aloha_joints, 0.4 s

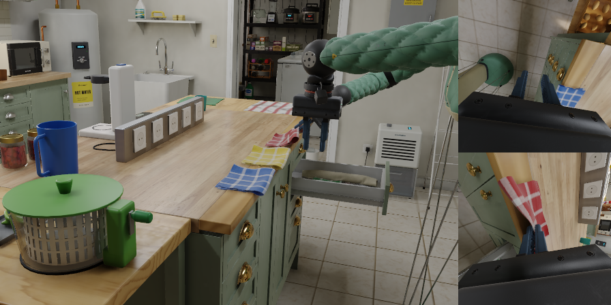R joints 50 49 -80 125 10 -76 -10, 688 -149 982, 74 2 -67, 67 2 74, 4. L joints 74 95 -86 125 85 -80 -60, 509 575 1110, 0 0 -100, 100 0 0, 28. Torso joints 856. Base. Camera 348 1647 1400, 32 -90 -28, -94 -34 2
[1.298, 1.665, -1.493, 2.177, 1.478, -1.394, -1.047, 0.26, 0.865, 0.858, -1.391, 2.189, 0.168, -1.321, -0.177, 0.04, 0.856, 0.000, 0.000, 0.000]

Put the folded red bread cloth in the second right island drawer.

[1.299, 1.666, -1.492, 2.178, 1.479, -1.396, -1.047, 0.26, 0.969, 0.851, -1.352, 2.188, 0.539, -1.415, -0.276, 0.00, 0.855, 0.000, 0.000, 0.000]
